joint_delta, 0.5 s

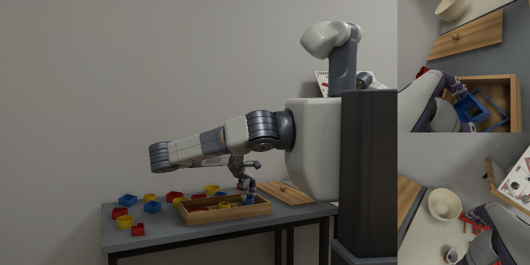R joints 76 55 -44 109 -115 99 -139, 556 -285 1141, 0 0 -100, 100 0 0, 96, tips 15 -12 123, 21 106 124, 4 106 125, -13 107 122, -28 104 102. L joints 57 60 -77 119 54 -49 24, 481 171 855, 0 0 -100, -76 64 0, 41, tips 15 -15 124, 24 -71 125, 7 -71 126, -10 -43 56, -22 -42 51. Torso joints 688. Base. Camera -766 445 1281, 99 -5 -11, -6 -100 -3

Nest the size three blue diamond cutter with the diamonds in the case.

L485495495489483513501485t501490499i499504499m500506498r500500500l500500500 B500500500
